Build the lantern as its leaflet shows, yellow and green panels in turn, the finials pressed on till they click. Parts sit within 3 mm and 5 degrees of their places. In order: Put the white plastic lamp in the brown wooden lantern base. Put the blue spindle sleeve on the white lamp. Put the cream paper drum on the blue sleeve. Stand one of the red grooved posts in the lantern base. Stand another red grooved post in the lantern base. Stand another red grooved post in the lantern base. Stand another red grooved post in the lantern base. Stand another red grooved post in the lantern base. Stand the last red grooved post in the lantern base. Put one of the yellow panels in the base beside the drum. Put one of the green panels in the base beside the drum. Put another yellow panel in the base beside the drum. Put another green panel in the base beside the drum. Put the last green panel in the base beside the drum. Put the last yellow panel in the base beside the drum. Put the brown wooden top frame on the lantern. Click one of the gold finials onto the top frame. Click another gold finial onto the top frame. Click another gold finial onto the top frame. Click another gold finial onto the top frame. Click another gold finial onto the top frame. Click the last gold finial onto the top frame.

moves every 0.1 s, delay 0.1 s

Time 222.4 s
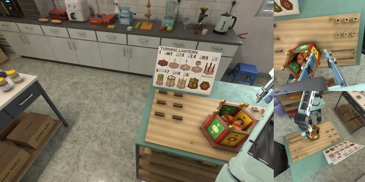C545 R648617355499600500600501494036e584530298

B500468500
B500466500
B500464500
R500500500 B500463500
B500463500
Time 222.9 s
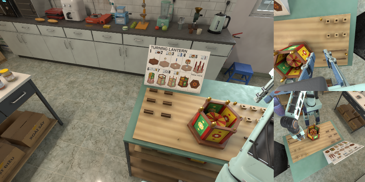C545 R648617355499600500600501494036e584530298

B499462500
B499461500
B500461500
B500461500
B500461500
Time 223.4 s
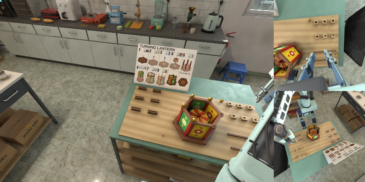C545 R648617355499600500600501494036e585530298

B500462500
B500463500
B499464500
B499465500
B500466500
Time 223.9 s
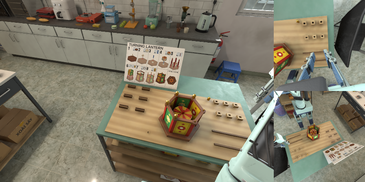C545 R648617355499600500600501494036e584530298

B500468500
B500470500
B500472500
B500474500
B500477500
